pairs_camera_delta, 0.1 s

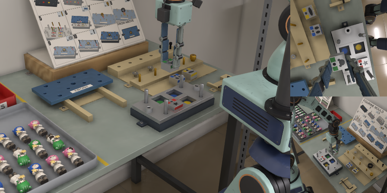R 78 -118 1238, -2 87 49, 67 38 -64, 39. Base. Camera 1436, 2 -88 -48

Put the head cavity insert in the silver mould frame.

position x=-21 y=+25 z=-33 rotation rx=-0.4 ry=+0.0 rz=+0.0 grip=-9 | base forward=+0 left=+0 turn_left=+0.0
